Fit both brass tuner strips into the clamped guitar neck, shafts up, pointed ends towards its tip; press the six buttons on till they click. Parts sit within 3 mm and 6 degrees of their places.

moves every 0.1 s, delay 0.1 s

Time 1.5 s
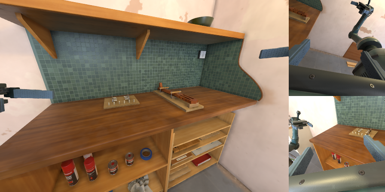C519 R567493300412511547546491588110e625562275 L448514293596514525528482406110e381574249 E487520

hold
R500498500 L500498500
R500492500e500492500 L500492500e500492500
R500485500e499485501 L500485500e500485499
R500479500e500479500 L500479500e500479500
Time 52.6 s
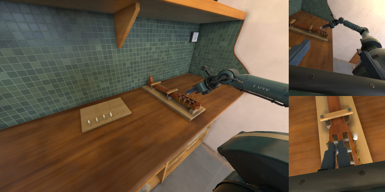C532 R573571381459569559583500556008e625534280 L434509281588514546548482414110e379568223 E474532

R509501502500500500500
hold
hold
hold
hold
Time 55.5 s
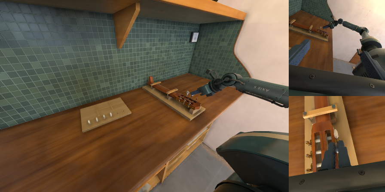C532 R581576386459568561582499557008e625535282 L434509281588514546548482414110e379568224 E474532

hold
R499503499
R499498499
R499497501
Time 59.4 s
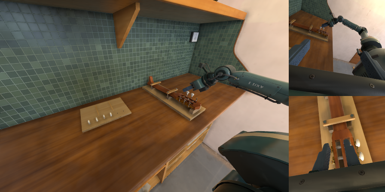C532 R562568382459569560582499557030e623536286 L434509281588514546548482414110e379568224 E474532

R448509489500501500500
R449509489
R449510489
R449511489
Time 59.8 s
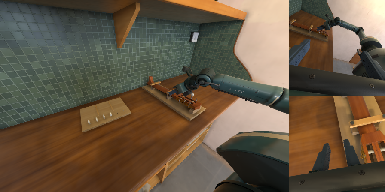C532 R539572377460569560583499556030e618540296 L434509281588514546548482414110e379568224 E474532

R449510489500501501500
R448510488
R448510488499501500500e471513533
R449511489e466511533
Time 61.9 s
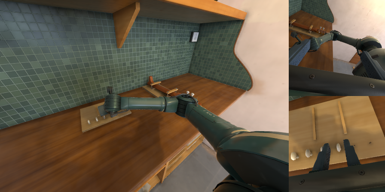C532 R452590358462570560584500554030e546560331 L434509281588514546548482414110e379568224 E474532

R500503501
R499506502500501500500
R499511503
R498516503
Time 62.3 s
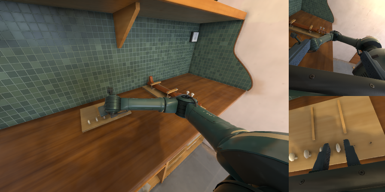C532 R451593358462570561585500553030e546561331 L434509281588514546548482414110e379568224 E474532

R498514503
R498509503
hold
R500502500
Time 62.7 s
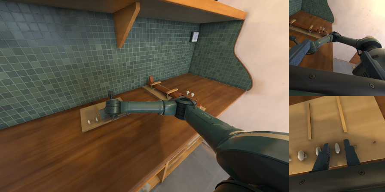C532 R451597359462570561585500553030e546563330 L434509281588514546548482414110e379568224 E474532

hold
hold
R500500500500501500470
hold
hold
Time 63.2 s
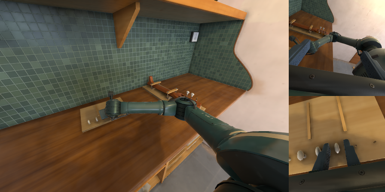C532 R451597359463570561585500552026e545563330 L434509281588514546548482414110e379568224 E474532

hold
hold
hold
R500499500
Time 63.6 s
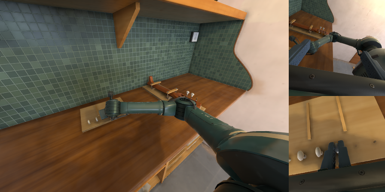C532 R451597359463570561585500552008e545563330 L434509281588514546548482414110e379568224 E474532

R501494500
R503488501
R518485502e517489504
R535484504
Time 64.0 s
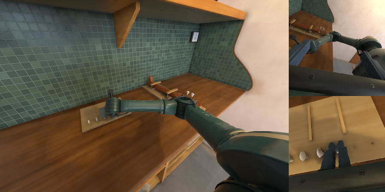C532 R454593360463570561585500552008e549561331 L434509281588514546548481414110e379568224 E474532

R547486506
R551488507
R553489506500499500500
R554489507
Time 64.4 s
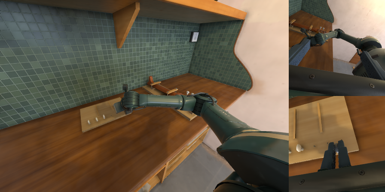C532 R476587362462570561585500553008e570557329 L434509281588514546548482414110e379568223 E474532

R555489507500499500500
R554489507e554483479
R554490506
R554490506500499499500
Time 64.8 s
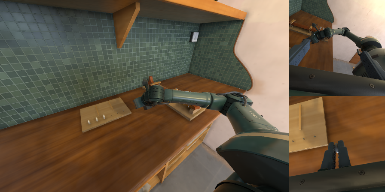C532 R499582365461569561585500553008e594551320 L434509281588514546548482414110e379568223 E474532

R554490507
R554489507500499500500
R555490506
R554490506499499500500
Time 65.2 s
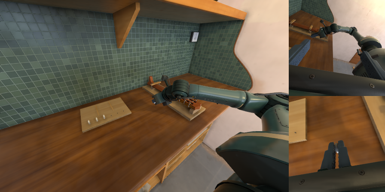C532 R523578367461569560584500555008e612543304 L434509281588514546548482414110e379568223 E474532

R555490507
R555490507
R554491506500499500500
R554492506e515488464
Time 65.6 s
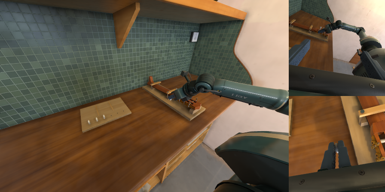C532 R546573370460570559583500556008e623536286 L434509281588514546548482414110e379568223 E474532

R554493506e511491468
R555495506500499500500e508493472
R552498506e506498478
R547500505
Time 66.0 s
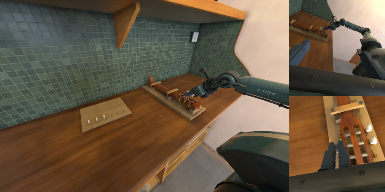C532 R570571373459569559583501556008e627533274 L434509281588514546548482414110e379568224 E474532

R534501504
R521502502
R509501501
R503501500
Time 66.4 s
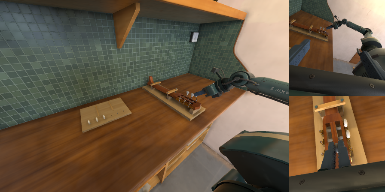C532 R580571374459569559582500557008e627533271 L434509281588514546548482414110e379568223 E474532

hold
hold
R505502505
R510503510
R511504512500499500500
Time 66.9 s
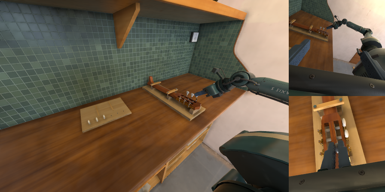C532 R582572376459569559583500556008e627533272 L434509281588514546548482414110e379568223 E474532

R510504511
R506505506
R502507502
R500508500
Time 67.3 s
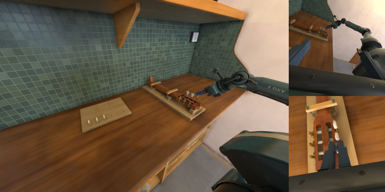C532 R585574379459569559582500557008e627534274 L434509281588514546548482414110e379568223 E474532

R500508500
R500508500
R500509500
hold
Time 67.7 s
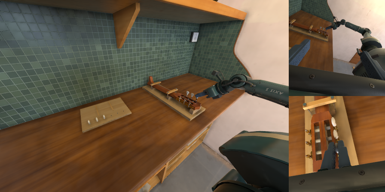C532 R586578379459569559582500557008e627534275 L434509281588514546548482414110e379568223 E474532

hold
R500502500499500500500
R500503500
R498506500
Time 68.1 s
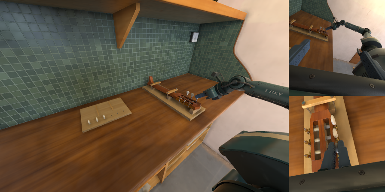C532 R586578379459569559582500557008e627534275 L434509281588514546548482414110e379568223 E474532

R498511501
R497515502
R496518502
R496518502
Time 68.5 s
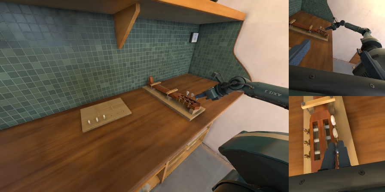C531 R586579380459568561583500556008e627534276 L434509281588514546548482414110e379569224 E474532

R497516502
R497510501
R498504500
R499500500
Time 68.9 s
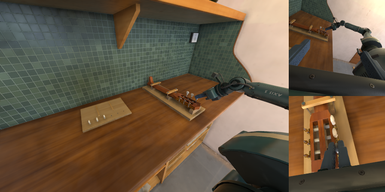C532 R586579379459568560583500556008e627534275 L434509281588514546548482414110e379569224 E474532

R499497499
R499496499
hold
hold
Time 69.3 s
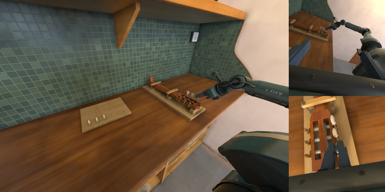C532 R585578379459570559582500557008e627534274 L434509281588514546548481414110e378568223 E474532

R499498499500499500510
R499498499500500500509
hold
hold
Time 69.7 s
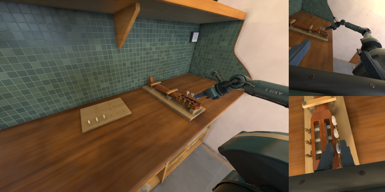C532 R585578379459570559582500557017e627534275 L434509281588514546548482414110e379568223 E474532

R500498501500499500513
R500492500
R497486499
R490480498
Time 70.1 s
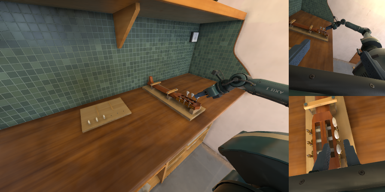C532 R585574379459570558582500558030e627534275 L434509281588514546548482414110e379568223 E474532

R479478496500501501500
R463485494e499502505
R452495492500500500500e497504512
R447501491
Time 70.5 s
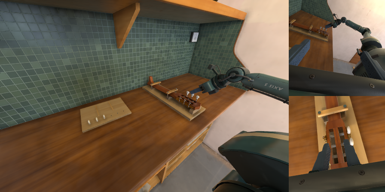C532 R570568376459570559582500557030e626534277 L434509281588514546548482414110e379568223 E474532

R447505491501501500500
R448508490
R448509490
R448510491
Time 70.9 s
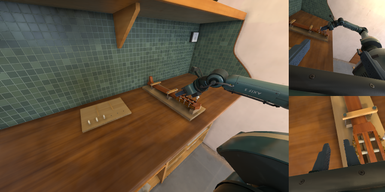C532 R547571372460570559582500557030e623536287 L434509281588514546548482414110e379568223 E474532

R448509491500501500500
R448509491
R448509491
R447510490500501501500
